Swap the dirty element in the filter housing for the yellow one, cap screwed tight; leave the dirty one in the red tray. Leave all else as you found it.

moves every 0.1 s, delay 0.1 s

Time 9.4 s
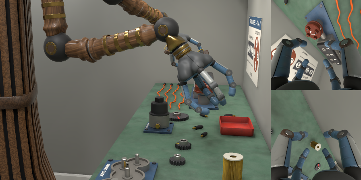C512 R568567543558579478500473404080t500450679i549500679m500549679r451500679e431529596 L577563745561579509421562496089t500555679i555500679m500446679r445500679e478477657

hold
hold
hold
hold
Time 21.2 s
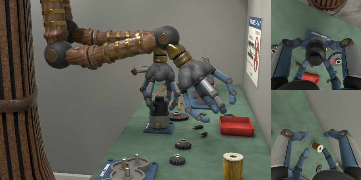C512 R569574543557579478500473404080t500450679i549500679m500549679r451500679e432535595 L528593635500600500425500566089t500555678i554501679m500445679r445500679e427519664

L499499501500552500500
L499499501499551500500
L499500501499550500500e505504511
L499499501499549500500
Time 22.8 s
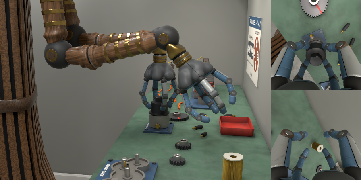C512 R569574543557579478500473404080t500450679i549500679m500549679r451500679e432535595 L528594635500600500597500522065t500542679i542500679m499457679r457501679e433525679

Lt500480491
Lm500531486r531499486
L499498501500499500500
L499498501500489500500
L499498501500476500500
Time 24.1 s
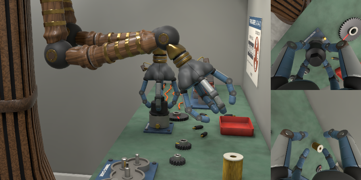C512 R569574543557579478500473404080t500450679i549500679m500549679r451500679e432535595 L528594635500600500503500600064t500541678i542500679m500458678r458500678e430523672

L499498501500449500500
L499498501500449500500e496491481
L499498501501449500500
L499498500501450500500i468498484m498531485r530501486
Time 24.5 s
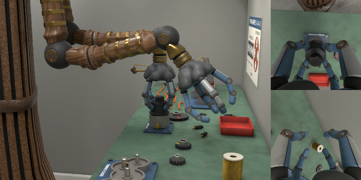C512 R569574543557579478500473404080t500450679i549500679m500549679r451500679e432535595 L528594635500600500426500567064t500541678i542501679m501458678r458500678e427519663

L499498501500450500500e498488480
L499498501500449500500
L499498501501449500500e499485478
L499498501500449500500
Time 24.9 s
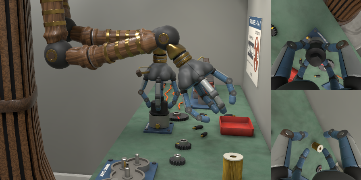C512 R569574543557579478500473404080t500450679i549500679m500549679r451500679e432535595 L528593635500600500400500505064t500541678i542500678m500458678r458500678e426515657

L499498501500450499500e500484478
L499498501501450500500
L499498501500449500500
L499498501500449500500
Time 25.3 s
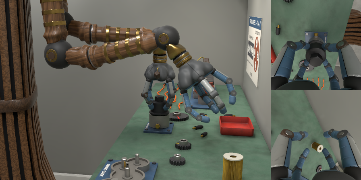C512 R569574543557579478500473404080t500450679i549500679m500549679r451500679e432535595 L528593635500600500425500434064t500541678i541500678m500458678r458501678e425509647

L499498501501450500500e504479478
L499498501501450500500
L499498501500449499500i469498485m498530486
L499498501500450499500t500483493i473498488m499526489r527500489
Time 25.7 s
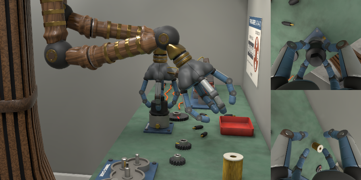C512 R569574543557579478500473404080t500450679i549500679m500549679r451500679e432535595 L528593635500600500503500400064t500541678i541500678m500458678r458501678e426499637

L499498501500456500500t500493497i488499496m500511496r512500496
L499498501500464500500t500501500i500501500m501500500r500500501
L499498501501476500500t500501500i501500500m500499500r499500500
L499498500501488500500t500501500i501500500m500499500r499500500
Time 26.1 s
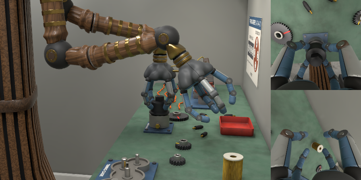C512 R569574543557579478500473404080t500450679i549500679m500549679r451500679e432535595 L528593635500600500561500420067t500543678i543501679m500456678r456501679e428493632

L498499501500497500500t500502500i502500500m500499500r499500499
L498498501500504500500t500504500i504500500m500496500r496500500
L498498501500515500500t500510501i511499500m500490500r489500500
L499499501500527500500t500509500r490500500e500507507
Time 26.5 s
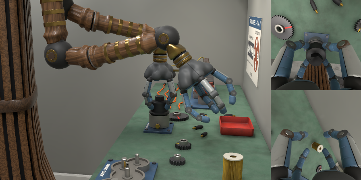C512 R569574543557579478500473404080t500450679i549500679m500549679r451500679e432535595 L528593635500600500561500421073t500546678i546501679m500454679r454501679e427493632

L499500502500538500500r494500500
L499499500499547500500
L499500501499551500500t500501500
L499499501500552500500
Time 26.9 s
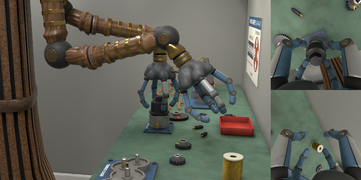C512 R569574543557579478500473404080t500450679i549500679m500549679r451500679e432535595 L528593635500600500503500400089t500554678i555500679m500445679r446501679e426500639

L498500501500552500500e499518518
L498500501499552500500
L499499501499552500500
L499499502499552500500
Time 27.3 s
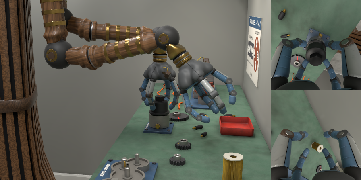C512 R569574543557579478500473404080t500450679i549500679m500549679r451500679e432535595 L528593635500600501431500428089t500555678i555500679m500445679r446501679e425509648

L499500501499552500500e504514519
L499500501500552500500
L499499501500551500500
L499499501499551500500e506510519
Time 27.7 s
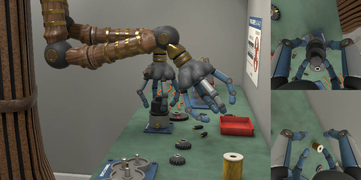C512 R569574543557579478500473404080t500450679i549500679m500549679r451500679e432535595 L528593635500600501400500490089t500555678i555500679m500445679r446501679e425514655

L499499501499552500500
L499499501500552500500
L499500502500552500500e507508515
L499500501499552500500
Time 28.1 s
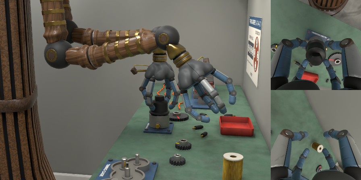C512 R569574543557579478500473404080t500450679i549500679m500549679r451500679e432535595 L528593635500600501430500572089t500555678i555500679m500445679r446501679e427520665

L499499501499552500500
L499499501500551500500e507504512
L499499501500550500500
L499499500500550500500
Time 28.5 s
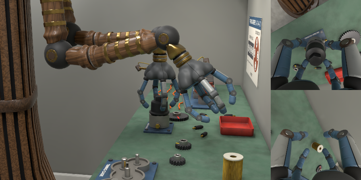C512 R569574543557579478500473404080t500450679i549500679m500549679r451500679e432535595 L528593635500600500493500600090t500555678i555500679m500445679r446501679e429522671

L499499501500550500500e506502509
L498500501499549500500
L498499501499549500500
L499499502500549500500e505502507
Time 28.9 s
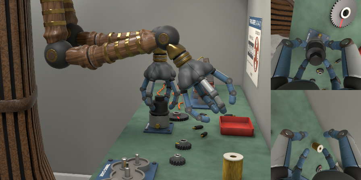C512 R569574543557579478500473404080t500450679i549500679m500549679r451500679e432535595 L528593635500600500571500571090t500555678i555500679m500445679r446501679e432524677

L499499501500545500500t500495500i494500500m500505500r506499500
L499499500499538500500t500490500i489500500m500511500r511499500
L499499501499526500500t500489500i488500500m500512500r512500500
L499499501500512500500t500489500i488500500m500512500r512500500
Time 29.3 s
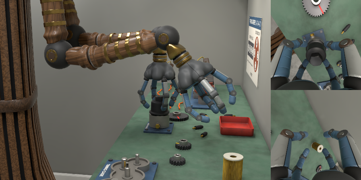C512 R569574543557579478500473404080t500450679i549500679m500549679r451500679e432535595 L528593635500600500598500520081t500550678i551500679m500449679r450500679e433525679

Lt500489500i487500500m500512500r512500500
Lt500498499i495500498m500505498r506500498
Lt500490495i483501492m500517492r518500492
L499501501500492500500t500482491i471501485m500528486r529500485
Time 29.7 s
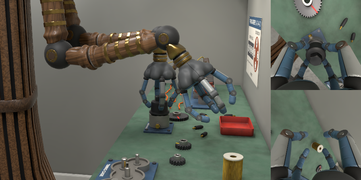C512 R569574543557579478500473404080t500450679i549500679m500549679r451500679e432535595 L528592635500600500600500509066t500542680i543500681m500457680r457500680e434525680

L499499501500479499500t500479490i468500484m500531485r532500484
L499499501500466499500t500480491i469500485e497497492
L499498501500457500500
L499498501500452500500
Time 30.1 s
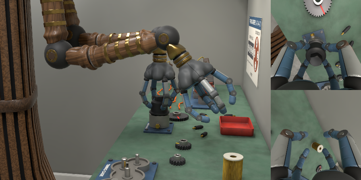C512 R569574543557579478500473404080t500450679i549500679m500549679r451500679e432535595 L528593635500600500589500545063t500541678i541500678m500459678r459500678e432524678

L499498501500451500500e497496488
L499498501500451500500
L499498501500450500500
L499498501500450500500e497494485
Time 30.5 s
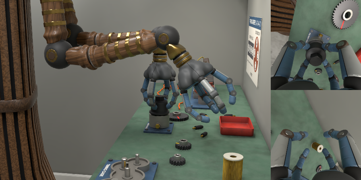C512 R569574543557579478500473404080t500450679i549500679m500549679r451500679e432535595 L528593635500600500534500594063t500541678i542500678m500458678r459500678e430523674

L499498501500449500500
L498498501501448500500
L499498501501448500500e497492482
L499498501500448500500
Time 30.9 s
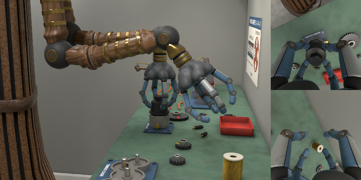C512 R569574543557579478500473404080t500450679i549500679m500549679r451500679e432535595 L528593635500600500467500594063t500541678i542500678m500458678r459500678e429522669

L498498501500448500500e497490480
L499498501500449500500
L499498501500449500500e498487479
L499498501500448500500
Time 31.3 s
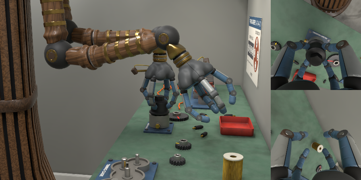C512 R569574543557579478500473404080t500450679i549500679m500549679r451500679e432535595 L528593635500600499406500533063t500542678i542500678m501459678r459500678e426517659

L499498501501448500500i469499485m498530486
L499498501501448500500e500484476
L499498501500448500500
L499498501500448500500
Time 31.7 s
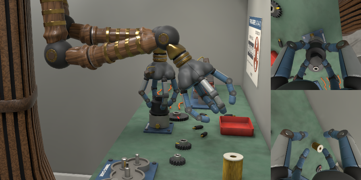C512 R569574543557579478500473404080t500450679i549500679m500549679r451500679e432535595 L528592635500600500406500465063t500542678i541500678m500459678r459500678e425512652

L499498501500448500500
L498498501500448500500e503479477
L499498501501448500500
L499498500501448500500
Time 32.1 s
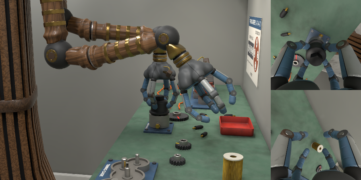C512 R569574543557579478500473404080t500450679i549500679m500549679r451500679e432535595 L528592635500600499460499408063t500542678i542500678m500459678r459500678e425504642

L499498501500448500500
L499498501500451500500t500487495i480500492m500520492r521500491
L499498501500459500500t500497499i495500499m500505499r505500499
L499498501500469500500t500501500i501500500m500499500r499500500e506485489
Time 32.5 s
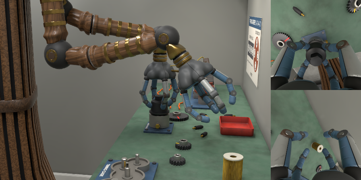C512 R569574543557579478500473404080t500450679i549500679m500549679r451500679e432535595 L528592635500600500544500410064t500542678i541500678m499458678r458500679e427494633

L498498500500481500500t500501500i501500500m500499500r499500500
L499499500500491500500t500501500i502500500m500498500r499500500
L499500501500500500500t500502500i502500500m500498500r498500500
L498500501500508499500t500507500i508500500m500493500r492500500
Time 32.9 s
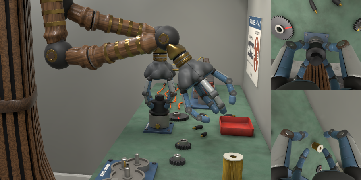C512 R569574543557579478500473404080t500450679i549500679m500549679r451500679e432535595 L528592635500600500565500424069t500544678i544500679m500456678r456500679e428492631

L498500501500520499500t500511500i510500500m500490500r488500499
L499500501500531500500t500508500r491500500
L499500501500540500500i505500500
L499499501500546500500
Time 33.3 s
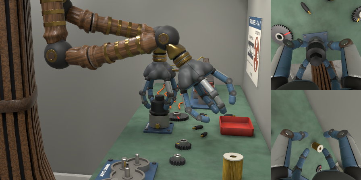C512 R569574543557579478500473404080t500450679i549500679m500549679r451500679e432535595 L528592635500600500533500406088t500554678i553500679m500447679r446500679e426497636

L499499501500548500500
L499499501500548500500e500516516
L499500501499548500500
L499499501499548500500
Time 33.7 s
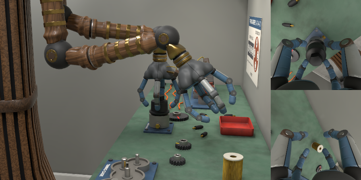C512 R569574543557579478500473404080t500450679i549500679m500549679r451500679e432535595 L528592635500600501461501408089t500554678i554500679m500446679r445500679e424505643

L499500502499548500500
L499500501499549500500e503513518
L498500501500549500500
L499499501500548500500
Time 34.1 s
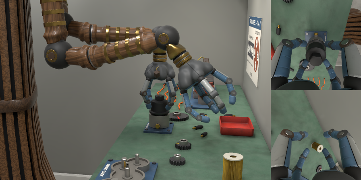C512 R569574543557579478500473404080t500450679i549500679m500549679r451500679e432535595 L528592635500600500413500451089t500554678i555500679m500446679r445500679e424511650

L499499501500548500500
L499499501499548500500e505510517
L498500501499548500500
L499499501500546500500t500497500i496500500m500503500r504500500
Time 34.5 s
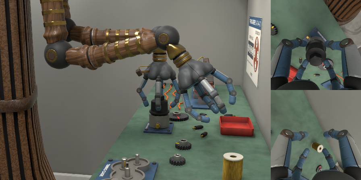C512 R569574543557579478500473404080t500450679i549500679m500549679r451500679e432535595 L528592635500600500405500532089t500554678i555500679m500446679r445500679e426518661

L499499501500540500500t500492500i491500500m500509500r510500500
L499499501499530500500t500489500i488500500m500511500r512500500e505503507
L499500501499515500500t500489501i488500500m500511500r512500500
L499499501500504500500t500489501i488500500m500512500r513500500
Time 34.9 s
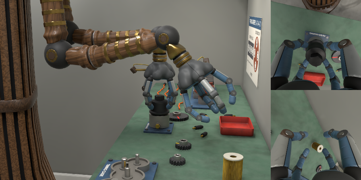C512 R569574543557579478500473404080t500450679i549500679m500549679r451500679e432535595 L528592635500600500433500574075t500547678i547500679m500452679r453500679e427520665

Lt500495500i495500499m500505500r505500499
Lt500492496i486500494m500513495r514500494
L499500501500495500500t500484491i474500487m500525488r526500487
L499500501500483500500t500479489i468500484m500531484r532500484
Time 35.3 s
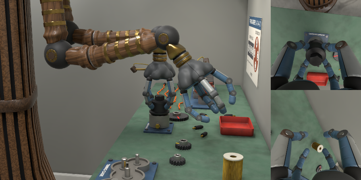C512 R569574543557579478500473404080t500450679i549500679m500549679r451500679e432535595 L528592635500600500436500577065t500542680i543500679m500457680r457500680e427520665

L499499501500471500500
L498498501500461500500m500529486e498491484
L498498501500455500500
L499498501500454500500
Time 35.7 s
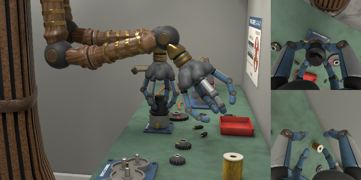C512 R569574543557579478500473404080t500450679i549500679m500549679r451500679e432535595 L528593635500600500411500545063t500541678i542500678m500458678r459500678e426518661

L499498501500454500500e498487479
L499498500500453500500
L498498500500453500500
L498498500500454500500
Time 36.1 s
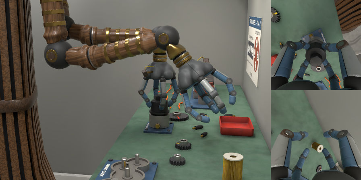C512 R569574543557579478500473404080t500450679i549500679m500549679r451500679e432535595 L528592635500600499403500475063t500541678i542500678m500458678r459500678e425513653

L499498500500454500500e502482479
L499498500500454500500
L498498500500453500500
L499498500500453500500
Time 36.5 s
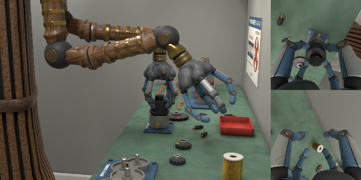C512 R569574543557579478500473404080t500450679i549500679m500549679r451500679e432535595 L528592635500600499450500413063t500541678i542500678m500458678r459500678e424505643

L499498501500454500500
L499498501500454500500e506479481
L499498501500455500500
L499498500500461500500
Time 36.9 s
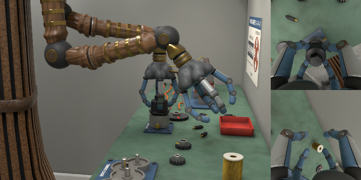C512 R569574543557579478500473404080t500450679i549500679m500549679r451500679e432535595 L528592635500600500519500402063t500541678i542500678m500458678r459500678e426496635

L499498500500469500500
L499497501500478500500
L499496501500485500500
L499495501500490500500
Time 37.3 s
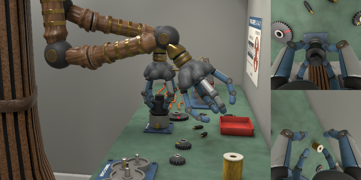C512 R569574543557579478500473404080t500450679i549500679m500549679r451500679e432535595 L528592635500600500556500417063t500541678i542500678m500458678r459500678e427493632

L498495501500493500500
hold
hold
hold
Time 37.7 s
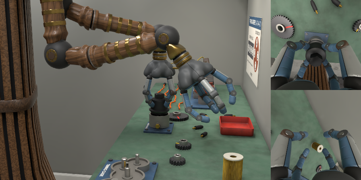C512 R569574543557579478500473404080t500450679i549500679m500549679r451500679e432535595 L527591635500600500566500425063t500541678i542500678m500458678r459500678e427491631

R493499513500497500500 L499488501e499502501
R487499527499494500500 L499476501e495507504
R482498538499493501500 L499464503500500499500e492512508
R479498543499492501500 L501459509500501498500e493513509
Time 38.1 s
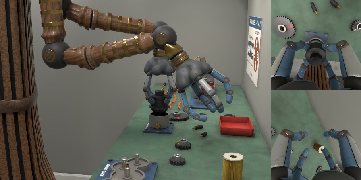C512 R565574550558579481506473404080t500450679i549500679m500549679r451500679e425535599 L528584635500600500565500424063t500541678i542500678m500458678r459500678e424494632

R478499546499490500500 L508465523499502493500e493513510
R479500546499490500500 L515477538497503488500
R479500547498490501500 L519488546497505485500
R479500547498490503500 L521494549497505484500
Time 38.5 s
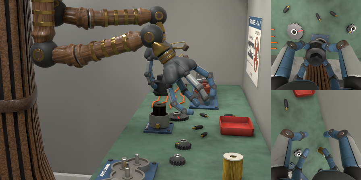C512 R557574568560579487518471406080t500450679i549500679m500549679r451500679e416535603 L532571644511599498563491422063t500541678i542500678m500458678r459500678e420499636

R479500547498491506500 L521497550497504484500
R479499546498491509500 L520497549498504483500
R480499544498491512500 L520497549499505483500i469501486
R481500544498491514500 L520496549499504484500
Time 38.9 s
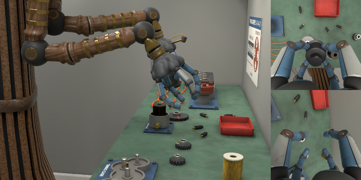C512 R547574591553585493536471411080t500450679i549500679m500549679r451500679e408534605 L544569667537593491551472418063t500541678i542500678m500458678r459500678e416512650

R483499543498492515500 L520497549500504485500e498524534
R484499541499492516500 L520497549502503485500e499523536
R483500540499492517500 L520497548504503487500e501519533
R483499540499492517500 L519497545505502489500e504516530
